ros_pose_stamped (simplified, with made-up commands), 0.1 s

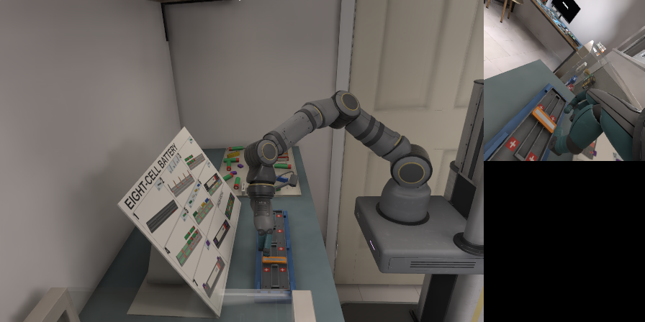R 476 291 919, 0 0 -100, 4 100 0, 17, tips 14 19 91, 14 60 92, 5 36 63. Base. Camera 461 853 1389, 9 -91 -41, -100 -8 -6
pose: {position: {x: 0.4756, y: 0.2910, z: 0.9191}, orientation: {x: -0.018, y: -1.000, z: -0.002, w: 0.001}}
gripper: {position: 0.0168}
thumb: {thumb_x: 0.0138, thumb_y: 0.0187, thumb_z: 0.0911}
index: {index_x: 0.0143, index_y: 0.0598, index_z: 0.0917}
middle: {middle_x: 0.0050, middle_y: 0.0362, middle_z: 0.0626}
base: {forward: 0.0000, left: 0.0000, turn_left: 0.000}

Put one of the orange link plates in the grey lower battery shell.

pose: {position: {x: 0.4759, y: 0.2913, z: 0.9128}, orientation: {x: -0.019, y: -1.000, z: -0.002, w: 0.001}}
gripper: {position: 0.0166}
thumb: {thumb_x: 0.0139, thumb_y: 0.0186, thumb_z: 0.0912}
index: {index_x: 0.0143, index_y: 0.0600, index_z: 0.0918}
middle: {middle_x: 0.0050, middle_y: 0.0364, middle_z: 0.0618}
